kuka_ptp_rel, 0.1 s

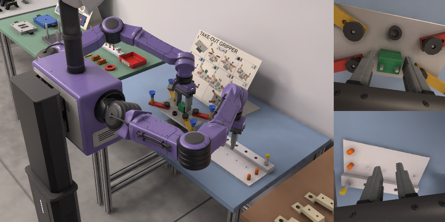R joints 151 86 30 115 -51 -109 40, 420 -409 970, 0 0 -100, -38 93 0, 26. L joints 108 -2 66 73 90 87 -138, 494 -84 944, 0 0 -100, 1 100 0, 52. Torso joints 747. Base. Camera -562 -1171 1938, 55 62 -56, 75 -66 1

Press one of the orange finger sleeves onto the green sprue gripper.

R: PTP_REL {A1 0.56, A2 0.74, A3 0.21, A4 -0.63, A5 0.47, A6 -1.42, A7 -0.25}
L: PTP_REL {A1 1.12, A2 0.19, A3 0.51, A4 0.07, A5 0.38, A6 1.13, A7 -0.63}
